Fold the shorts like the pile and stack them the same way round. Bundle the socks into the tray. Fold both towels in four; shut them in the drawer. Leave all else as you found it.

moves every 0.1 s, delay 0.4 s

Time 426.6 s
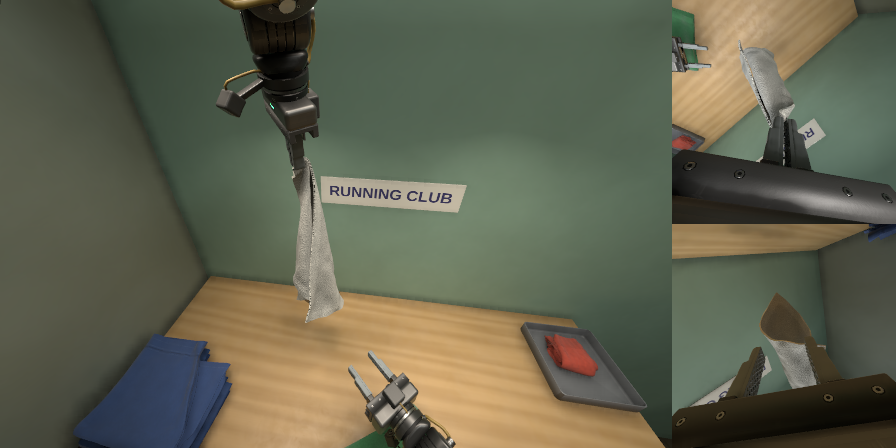C534 R513655327443500582418500443051e610635267 L481544361500595531453473584004e438485293 E500534

hold
hold
hold
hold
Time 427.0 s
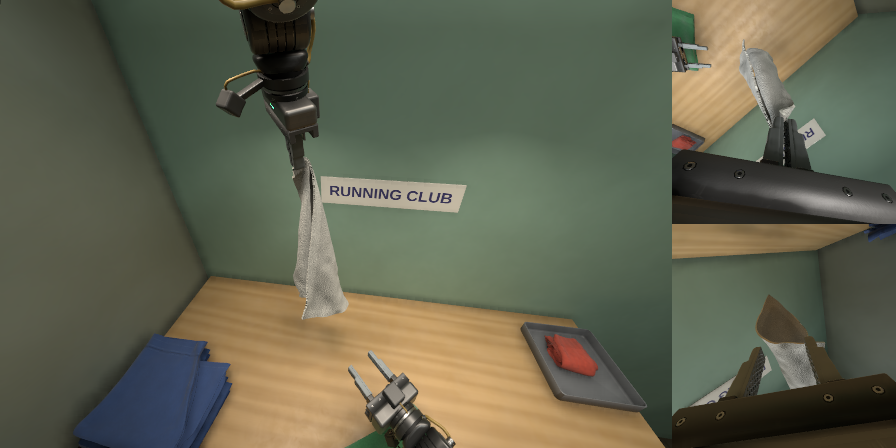C534 R513655328443500582418500443051e610635267 L481544361500595531453473584004e438485293 E500534

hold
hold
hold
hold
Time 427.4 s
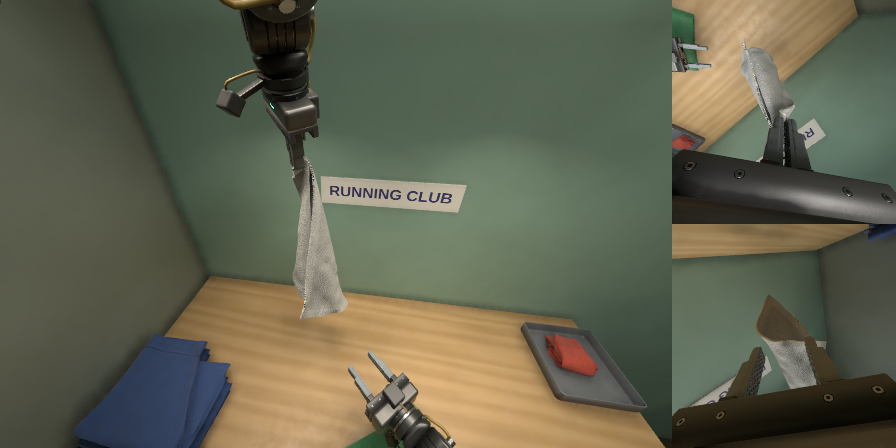C534 R513655328443500582418500443051e610635267 L481544361500595531453473584004e438485293 E500534

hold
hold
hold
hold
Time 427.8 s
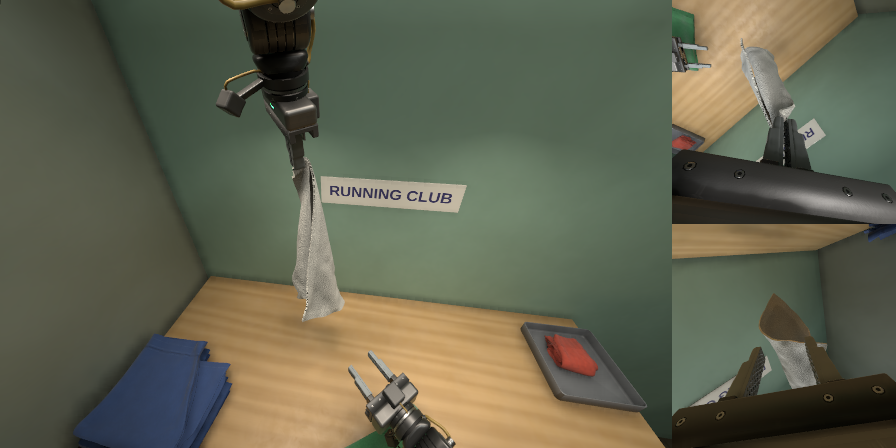C534 R513655328443500582418500443051e610635267 L481544361500595531453473584004e438485293 E500534

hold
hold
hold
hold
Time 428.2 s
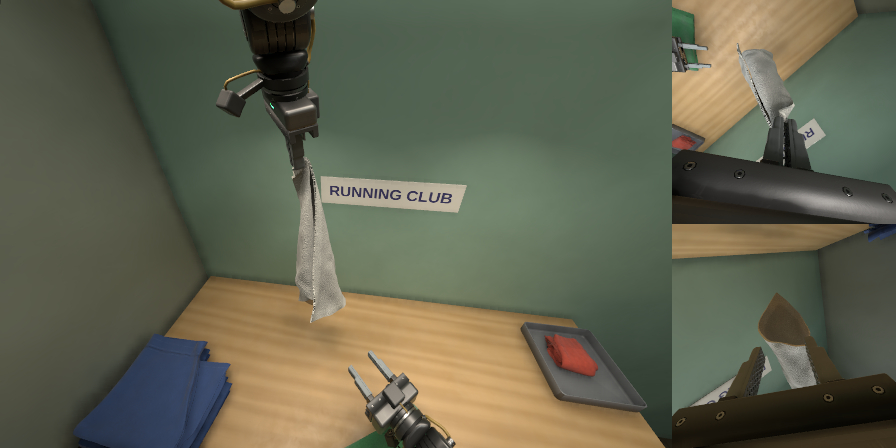C534 R513655328443500582418500443051e610635267 L481544361500595531453473584004e438485293 E500534

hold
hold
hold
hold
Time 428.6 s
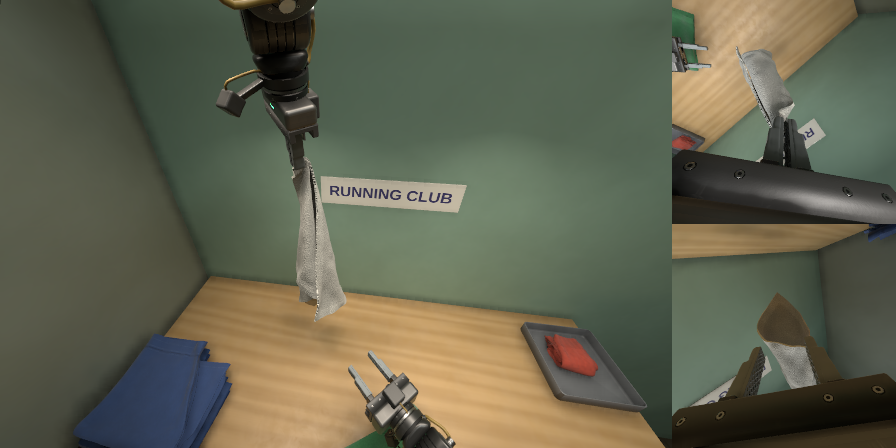C534 R513655328443500582418500443051e610635267 L481544361500595531453473584004e438485293 E500534

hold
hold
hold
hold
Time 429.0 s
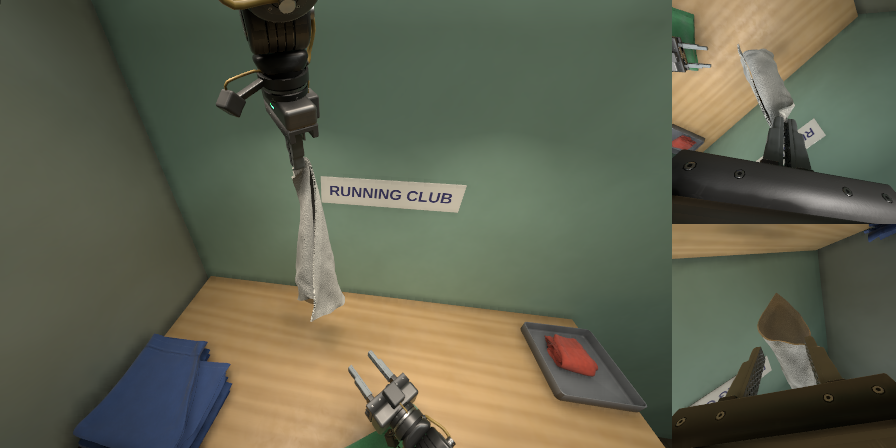C534 R513655328443500582418500443051e610635267 L481544361500595531453473584004e438485293 E500534

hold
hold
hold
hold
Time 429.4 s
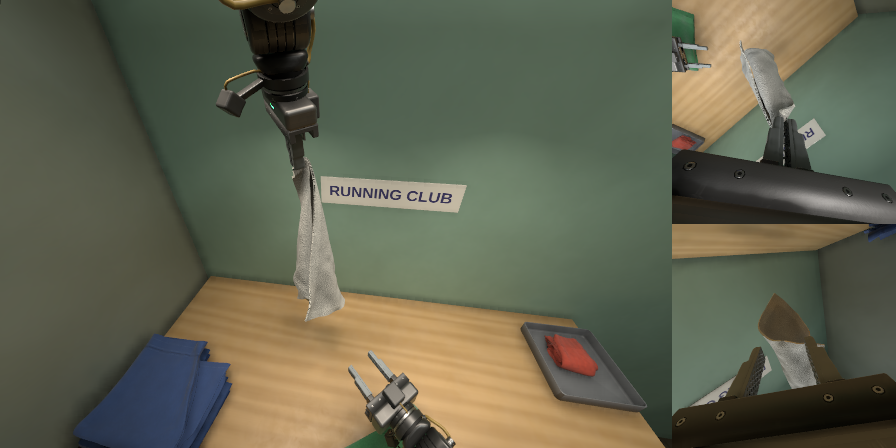C534 R513655328443500582418500443051e610635267 L481544361500595531453473584004e438485293 E500534

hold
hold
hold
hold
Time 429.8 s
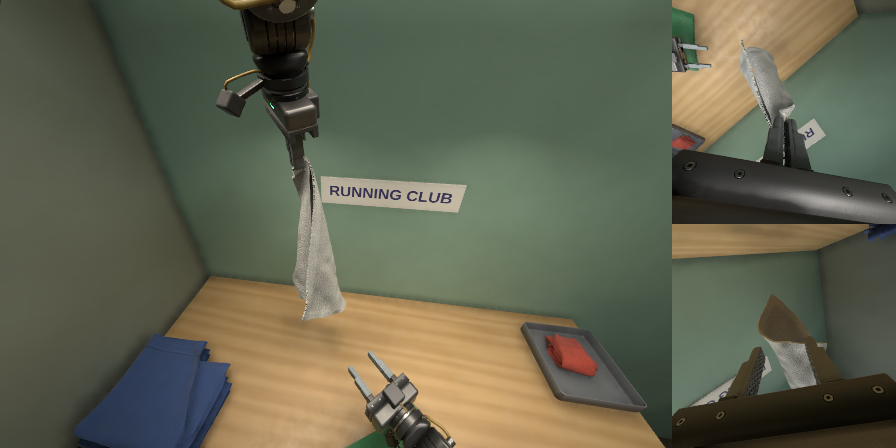C534 R513655328443500582418500443051e610635267 L481544361500595531453473584004e438485293 E500534

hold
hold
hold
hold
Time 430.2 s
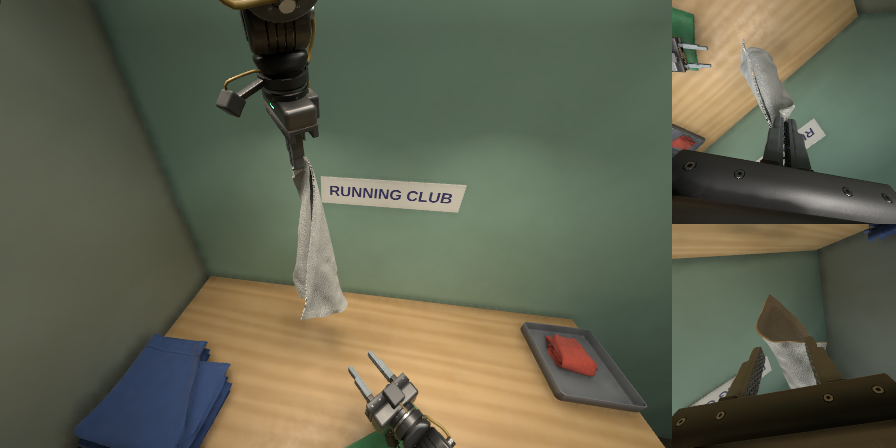C534 R513655328443500582418500443051e610635267 L481544361500595531453473584004e438485293 E500534

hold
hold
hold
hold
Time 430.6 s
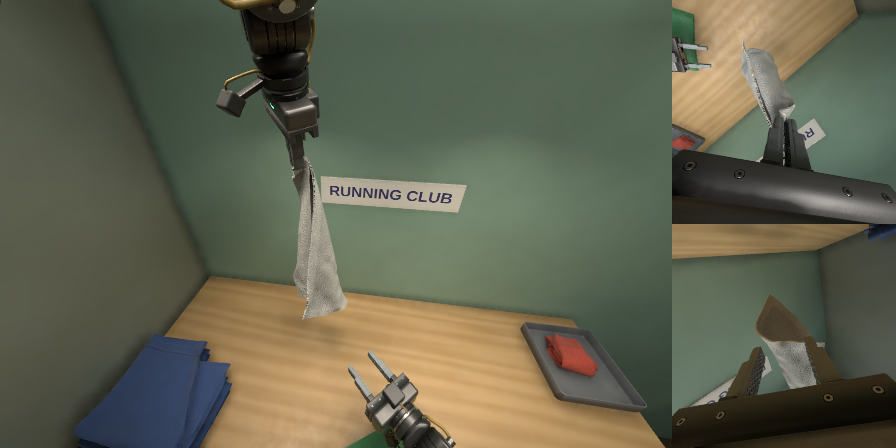C534 R513655328443500582418500443051e610635267 L481544361500595531453473584004e438485293 E500534

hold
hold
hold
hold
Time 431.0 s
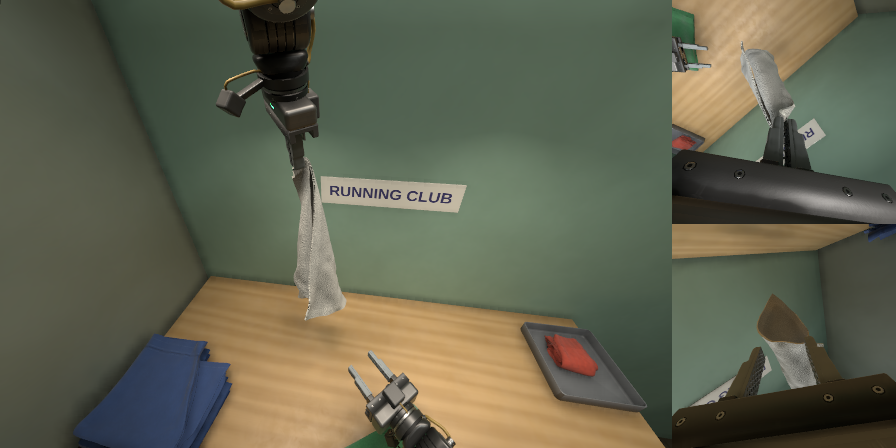C534 R513655328443500582418500443051e610635267 L481544361500595531453473584004e438485293 E500534

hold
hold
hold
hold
